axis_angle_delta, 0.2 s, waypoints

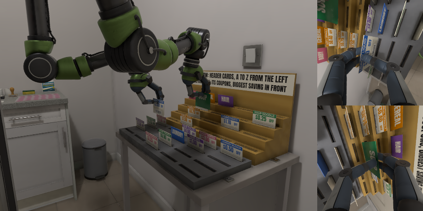R 614 16 168, 55 15 -82, 84 -9 54, 0, tips 0 6 135, 12 18 146, -12 18 146. L 459 120 139, 56 -14 -82, -83 -9 -55, 0, tips 0 -8 136, 12 -21 146, -12 -21 146. Base. Camera 23 -637 305, 50 84 -20, 86 -51 -1

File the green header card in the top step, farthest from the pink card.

right position: 3.7 -5.8 1.6; rotation: -0.35 -0.89 -0.28 0.9; thumb: 0.0 0.2 -0.1; index: 0.0 -0.3 -0.1; middle: 0.0 -0.3 -0.1
left position: 4.3 -5.9 -0.6; rotation: -0.22 0.88 -0.43 1.2; thumb: 0.0 -0.1 0.0; index: 0.0 0.2 -0.1; middle: 0.0 0.2 0.0
base: 0.0 0.0 0.0
